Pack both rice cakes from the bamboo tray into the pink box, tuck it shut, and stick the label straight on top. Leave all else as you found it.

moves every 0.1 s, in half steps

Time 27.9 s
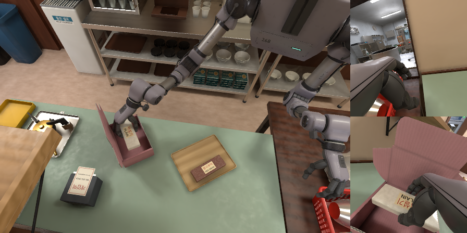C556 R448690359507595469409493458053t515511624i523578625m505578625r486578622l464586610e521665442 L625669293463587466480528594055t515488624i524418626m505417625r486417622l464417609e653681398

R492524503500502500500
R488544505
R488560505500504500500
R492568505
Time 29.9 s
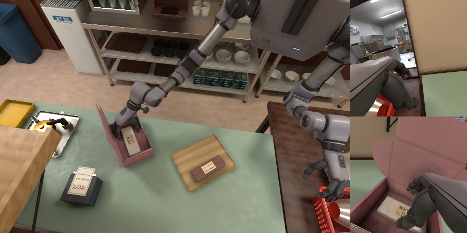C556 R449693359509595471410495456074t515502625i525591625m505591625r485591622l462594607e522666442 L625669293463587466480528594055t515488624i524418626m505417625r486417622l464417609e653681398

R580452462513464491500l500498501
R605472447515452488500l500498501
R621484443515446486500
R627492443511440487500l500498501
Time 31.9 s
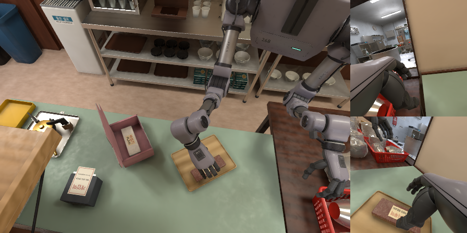C556 R539691323530595509546494412074t515502625i525591625m505591625r485591622l463591608e554661404 L625669293463587466480528594055t515488624i524418626m505417625r486417622l464417609e653681398

R504530502
R508550503500498500500
R508564503
R508568503
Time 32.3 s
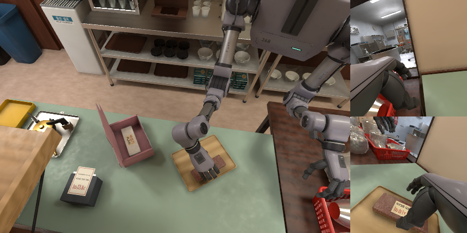C556 R541703323530595510547494412074t515502625i525591625m505591625r485591622l463591608e555663406 L625669293463587466480528594055t515488624i524418626m505417625r486417622l464417609e653681398

R504560504
R502548502
R500538500
R500520500
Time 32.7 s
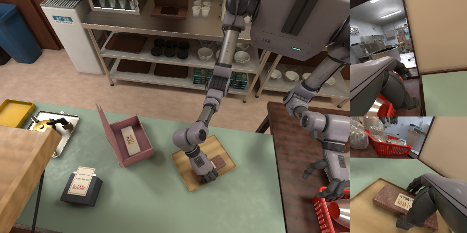C556 R541712323530595510547494412074t515502625i525591625m505591625r485591622l463591608e555664407 L625669293463587466480528594055t515488624i524418626m505417625r486417622l464417609e653681398

R500508500t500501500i500499500m500498500r500499500l500499501
Rt500504500i500495500m500495500r500496500l501496501
Rr500495500l501495501
Rt500504500i500495500m500495500r500495500l501496500
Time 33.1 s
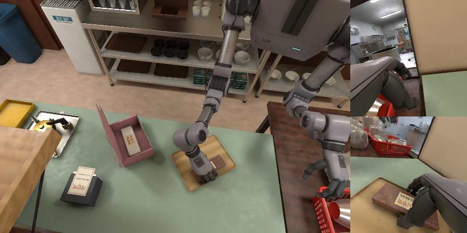C556 R541713323530595510547494412066t515506625i524587625m505587625r486586622l464584611e555664407 L625669293463587466480528594055t515488624i524418626m505417625r486417622l464417609e653681398

Rt500504500i500495500m500495500r500495500l499503499
Rt500504500i500495500m500495500r500495500
Rt500504500i500495500m500495500r500495500
Rt500499500i500495500m500495500r500495500
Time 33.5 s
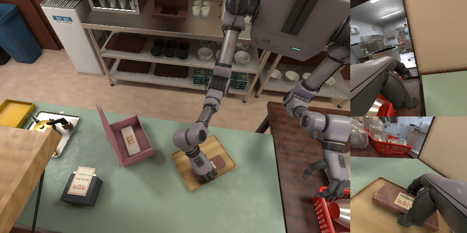C556 R541713324530595510547494412058t515509625i524582625m505581626r486581622l464585610e555664407 L625669293463587466480528594055t515488624i524418626m505417625r486417622l464417609e653681398

Ri500495500m500495500r500495500
Rt500501500i500499500m500499500r500495500
Rt501513499i500497499m500499499
Rt501523498i500493499m500498499
Rt501528496i499488498m500494498r500496499l499502499
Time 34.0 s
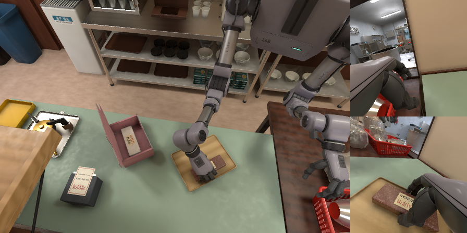C556 R541713324530595510547494412054t515510624i523579625m505579625r486578622l464585610e555664407 L625669293463587466480528594055t515488624i524418626m505417625r486417622l464417609e653681398

R500490500i499487498m500493498
R500478500t501527496i499484498m500490499
R496456500
R488436501502504500500i499485498
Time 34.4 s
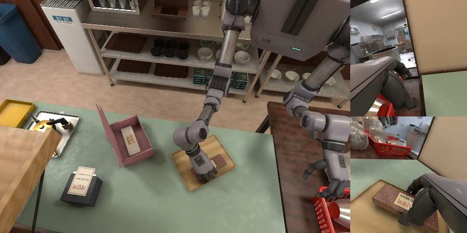C556 R541708324530595510547494412053t515510625i523578625m505578626r486578622l464584611e556664407 L625669293463587466480528594055t515488624i524418626m505417625r486417622l464417609e653681398

R465422508506518501500m500492498
R440424518512532503500
R411432531517546504500
R389442538519558504500
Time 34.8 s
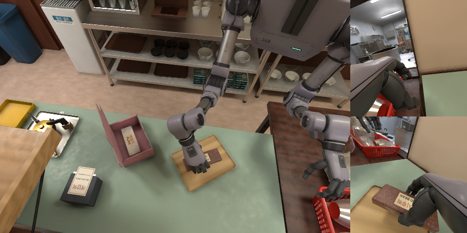C556 R530693327530595510527502404053t514510625i523578625m505578626r486578622l464584611e551664409 L625669293463587466480528594055t515488624i524418626m505417625r486417622l464417609e653681398

R378450545517564504500
R376458547515566505500
R375468551511566505500
R373474551507566505500
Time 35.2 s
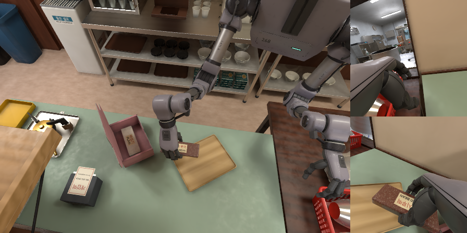C556 R504684337531595505480512403053t514510625i523578625m505578626r486578622l464584611e538665417 L625669293463587466480528594055t515488624i524418626m505417625r486417622l464417609e653681398

R375484551503564506500
R373492551499564508500
R375502551495562509500
R375510551493560509500t503528495
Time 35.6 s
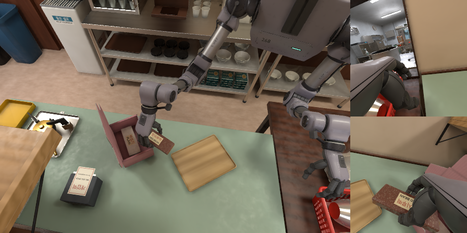C556 R477682347526596491438510422053t514510625i523578625m505578626r486578622l464584611e527665429 L625669293463587466480528594055t515488624i524418626m505417625r486417622l464417609e653681398

R375520553489558511500
R379528553485554514500
R393534551485548512500
R412532543485540512500
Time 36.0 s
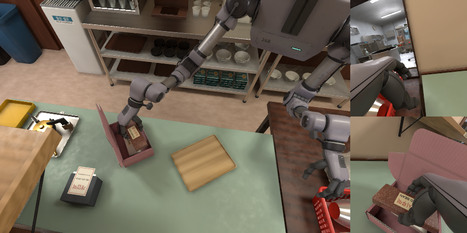C556 R452687357513596475413499451052t515511625i523578625m505578626r486578622l464584610e520664440 L625669293463587466480528594055t515488624i524418626m505417625r486417622l464417609e653681398

R448522525491524507500
R483510508496508504500
hold
hold
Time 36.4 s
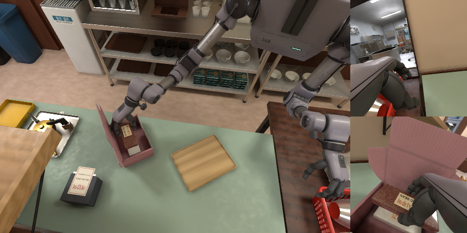C556 R445690360507595469408494460052t515511625i523578625m505578626r486578622l464584610e520664443 L625669293463587466480528594055t515488624i524418626m505417625r486417622l464417609e653681398

hold
hold
R500510500
R500526500500498500500
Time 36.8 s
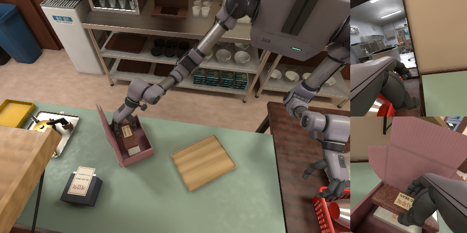C556 R445691360507595469409493460052t515511625i523578625m505578626r486578622l464584610e520664443 L625669293463587466480528594055t515488624i524418626m505417625r486417622l464417609e653681398

R500546500
R500558500500498500500
R500560502500498500500
R498552502
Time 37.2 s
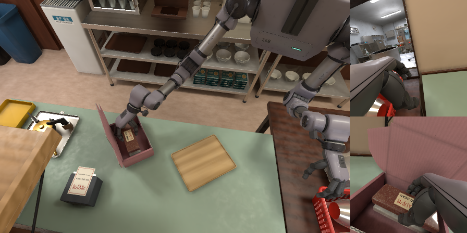C556 R445703360507595470409494458052t515511625i523578625m505578626r486578622l464585610e522666443 L625669293463587466480528594055t515488624i524418626m505417625r486417622l464417609e653681398

R498536502
R500520500
R500508500
hold
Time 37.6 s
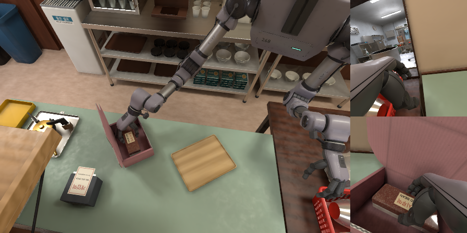C556 R445707361507595470409494458052t515511625i523578625m505578626r486578622l464585610e523667442 L625669293463587466480528594055t515488624i524418626m505417625r486417622l464417609e653681398

hold
hold
hold
R500500498t501514499i499493499m500496499r500498500l500501500 L488500501500510498500
Rt499500500i500499500m500499500r500499500l500499500 L474500503500522496500
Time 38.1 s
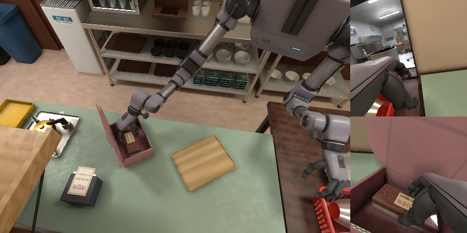C556 R445707360507595470409494458053t515510625i523578625m505578626r486578622l464585610e523667442 L623670293463587468485529595055t515488624i524418626m505417625r486417622l464417609e653681398

Rt500499500i500501500m500501500r500501500l500501500 L454498505497538492500
L440496506495552490500
R500502502t500501500i500501500m500501500r500502500 L429492511491564489500
R500508500t501500500i500501500m500502500r500502500l500502500 L429488515485566491500
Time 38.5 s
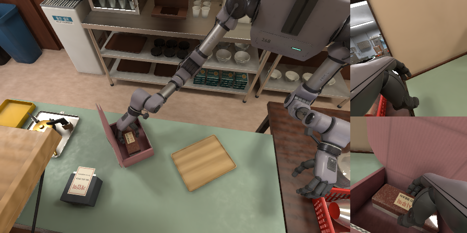C556 R445707360507595469409493459057t515508625i523580626m505579626r486579622l464586610e524667442 L610669296459589478524533591055t515488624i524418626m505417625r486417622l464417609e653680393

R502518500500502500500t500496500i501506500m500505500r500505500l499504499 L432482521481564494500
R504524502500504500500t500493500i501510500m500509500r499509500l498508497 L438480523479562494500
R502522502i501508500m500508500r499509500 L454482519483548496500
R502516500500502500500t500503500i500497500m500496500r500497500l500498500 L467486513488534499500
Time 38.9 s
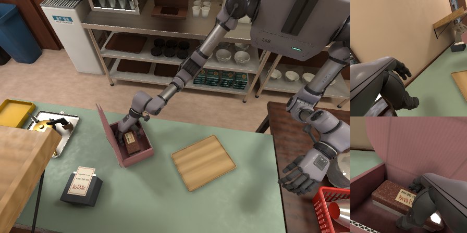C556 R446711360506595469409493460072t515502625i524589626m505588626r486588622l463592608e525667441 L599665300456588484557542571055t515488624i524418626m505417625r486417622l464417609e653679388

R500508500t500504500i500496500m500495500r500495500l500499500 L483492508494518501500
Ri500496500 L494496503
Rt500504500i500496500m500495500r500496500 L500500500500502500500
R502498500i500496500m500494500r500495500 L500500500
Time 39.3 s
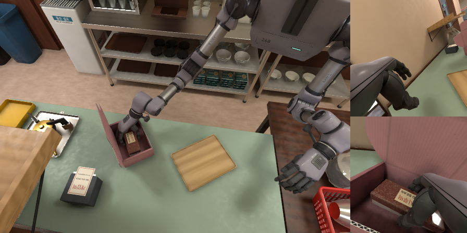C556 R446712360506595469408493460060t515507625i524582626m505581626r486581622l464587610e525667441 L597664300455588484561543566055t515488624i524418626m505417625r486417622l464417609e654679386

R504496498t500504500i500495500m500498500r500495500 L500500500
R506496495500498500500t500499500i500495500m500501500r500501500
R507498493500496500500i500495500
R507500493500494500500t500505500i500498500m500497499r500499500l500501500
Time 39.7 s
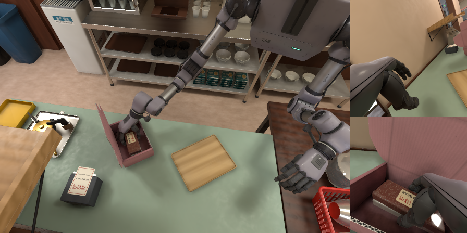C556 R447712360507595470409493459058t515507625i523578626m505581626r486581622l464587610e525667441 L597664301455588484561543566055t515488624i524418626m505417625r486417622l464417609e654679386

R508504495t501516499i499493499m500494499
R504504498r500498500
R502504498t500503500i500497500m500500501r500501500
Rt500496500i500500501m500502500r500502500
Rt500496500i500501500m500503500r500503500
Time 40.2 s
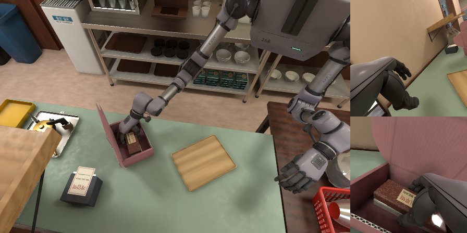C556 R447712359507595470410493458056t515509625i523579626m505580626r486580622l463588609e526668440 L597664301455588485561543566055t515488624i524418626m505417625r486417622l464417609e654679386

Rt500496500m500503500r500503500l500501500
Ri500501499m500503500
Rt500496500i500503500m500504500r500504500l499503499
Rt500493500i501509500m500508500r499509500l499506498
